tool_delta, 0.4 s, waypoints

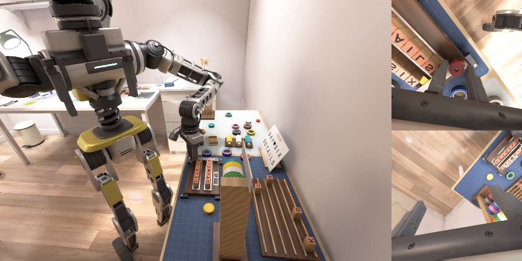R -186 116 336, 0 100 0, 70 0 71, 110. L -39 469 593, 0 100 0, -52 0 85, 29. Base. Camera 526, -3 51 86, 100 5 0

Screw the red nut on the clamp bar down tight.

R500500500 L500500500501500483500 B500500500
